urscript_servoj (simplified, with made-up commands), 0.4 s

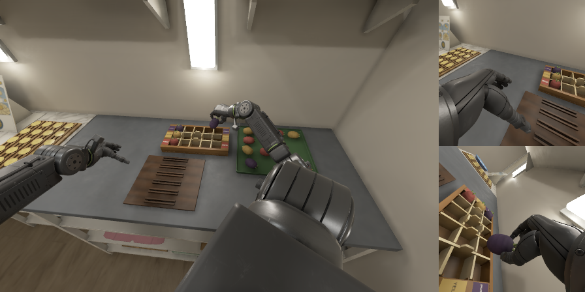R joints -1 46 31 81 76 -49 -55, 503 -596 988, 47 -17 -87, 88 22 43, 19, tips 12 17 104, 12 59 105, 6 38 53, -8 35 47, -18 35 43. L joints 91 -2 -111 57 97 -25 63, 614 -185 1032, -18 -58 -80, -97 22 7, 81, tips 13 10 103, 18 -89 104, 3 -90 105, -11 -90 102, -24 -88 86. Torso joints 799. Base. Head -54 45. Camera 101 -69 1472, 41 -57 -71, -81 -59 0
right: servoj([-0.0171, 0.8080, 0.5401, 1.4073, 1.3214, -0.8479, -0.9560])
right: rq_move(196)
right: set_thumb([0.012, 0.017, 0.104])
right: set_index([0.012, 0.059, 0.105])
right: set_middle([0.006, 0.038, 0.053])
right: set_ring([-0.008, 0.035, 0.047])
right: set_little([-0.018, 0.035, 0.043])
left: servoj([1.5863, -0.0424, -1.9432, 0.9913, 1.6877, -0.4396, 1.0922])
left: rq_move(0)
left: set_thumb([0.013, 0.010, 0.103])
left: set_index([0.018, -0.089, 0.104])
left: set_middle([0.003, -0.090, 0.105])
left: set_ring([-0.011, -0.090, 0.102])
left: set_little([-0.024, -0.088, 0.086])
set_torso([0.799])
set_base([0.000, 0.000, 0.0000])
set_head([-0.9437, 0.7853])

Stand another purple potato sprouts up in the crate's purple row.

right: servoj([0.4325, 0.8362, 0.1131, 1.1281, 1.3758, -0.9199, -1.6636])
right: rq_move(243)
right: set_thumb([0.014, 0.036, 0.099])
right: set_index([0.015, 0.041, 0.100])
right: set_middle([0.006, 0.037, 0.053])
right: set_ring([-0.009, 0.035, 0.048])
right: set_little([-0.018, 0.034, 0.043])
left: servoj([1.5868, -0.0412, -1.9431, 0.9932, 1.6877, -0.4391, 1.0926])
set_base([0.000, 0.000, -0.0003])
